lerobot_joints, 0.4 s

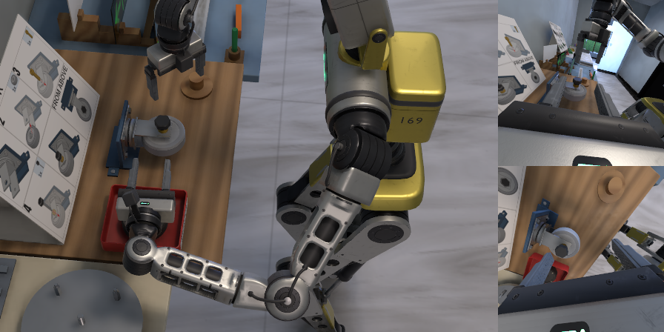R joints 119 22 -110 98 -64 79 120, 423 -57 187, 0 0 -100, -78 -62 0, 110. L joints 33 46 -26 85 140 -77 100, 459 170 184, -1 -100 0, -100 1 0, 54. Torso joints 411. Base. Camera 273 1144 1576, -1 -58 -82, -100 -3 3
{"right_j1.pos": 118.7, "right_j2.pos": 21.7, "right_j3.pos": -110.3, "right_j4.pos": 97.5, "right_j5.pos": -64.4, "right_j6.pos": 78.6, "right_j7.pos": 120.0, "right_grip.pos": 100, "left_j1.pos": 32.9, "left_j2.pos": 46.2, "left_j3.pos": -25.8, "left_j4.pos": 85.0, "left_j5.pos": 140.4, "left_j6.pos": -76.9, "left_j7.pos": 100.4, "left_grip.pos": 49, "t1.pos": 410.5, "forward.pos": 0.0, "left.pos": 0.0, "turn_left.pos": 0.0}

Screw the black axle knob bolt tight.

{"right_j1.pos": 120.3, "right_j2.pos": 28.9, "right_j3.pos": -109.2, "right_j4.pos": 104.5, "right_j5.pos": -65.2, "right_j6.pos": 80.4, "right_j7.pos": 110.4, "right_grip.pos": 100, "left_j1.pos": 33.0, "left_j2.pos": 46.3, "left_j3.pos": -25.7, "left_j4.pos": 85.0, "left_j5.pos": 140.5, "left_j6.pos": -77.2, "left_j7.pos": 100.5, "left_grip.pos": 49, "t1.pos": 410.5, "forward.pos": -0.1, "left.pos": 0.0, "turn_left.pos": 0.0}
